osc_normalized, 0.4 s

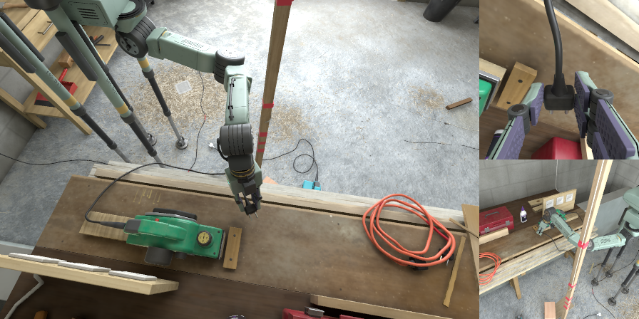R 700 -506 105, 17 -29 -94, 86 51 0, 33. Camera 707 -706 781, -7 45 -89, 99 15 0

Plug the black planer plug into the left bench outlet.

[-0.249, -0.131, 0.453, 0.007, -0.003, -0.218, 0.69]
